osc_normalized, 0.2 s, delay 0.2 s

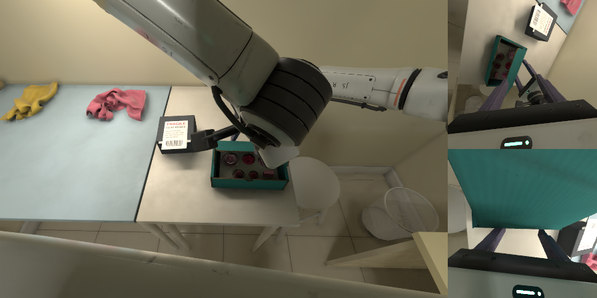R 540 -20 48, -2 31 -95, -10 95 31, 90. L 424 -12 232, 56 5 -82, 66 57 49, 79. Base. Head 7 55. Camera 140 9 566, 57 7 -82, 13 -99 0

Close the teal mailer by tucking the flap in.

[0.000, 0.000, 0.000, 0.000, 0.000, 0.000, -0.40, -0.010, -0.001, -0.072, 0.000, 0.000, 0.000, -0.24, 0.000, 0.000, 0.000, 0.000, 0.000]
